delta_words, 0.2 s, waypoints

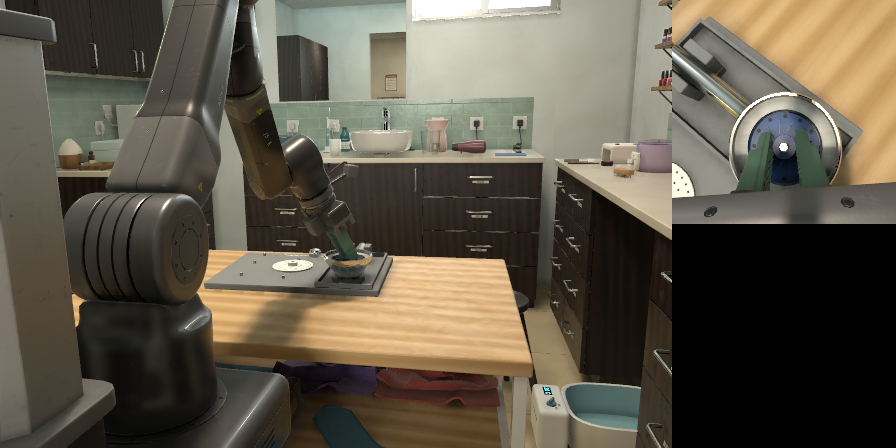R 17 291 1114, 41 88 25, 52 0 -86, 20. Base. Camera 360, 0 20 98, 100 2 0

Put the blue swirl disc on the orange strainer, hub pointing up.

R right 0 tipaway 0 open 12
